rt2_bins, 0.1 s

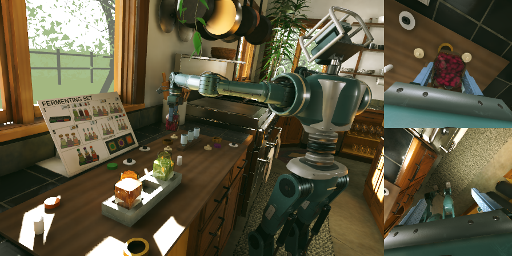R 364 -202 254, 0 0 -100, 0 -100 0, 110. L 476 541 156, 0 1 -100, 79 -61 0, 66. Base. Camera -686 1010 476, 86 -43 -28, -42 -90 11

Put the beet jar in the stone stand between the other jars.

0 128 128 128 128 128 128 0 114 140 132 130 128 141 126 128 128 128
